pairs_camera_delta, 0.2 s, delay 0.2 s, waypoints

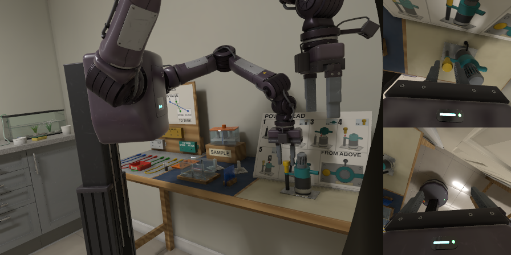R 263 -38 529, 9 98 15, -12 16 -98, 110. L 348 125 954, 10 98 15, 85 0 -53, 33. Base. Camera 412, -10 -98 -15

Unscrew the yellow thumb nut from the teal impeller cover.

R: position x=+0 y=+0 z=+0 rotation rx=+0.0 ry=+0.0 rz=-0.1 | L: position x=+0 y=+1 z=+0 rotation rx=+1.5 ry=+15.2 rz=+2.4 grip=-33 | base forward=+0 left=+0 turn_left=+0.0
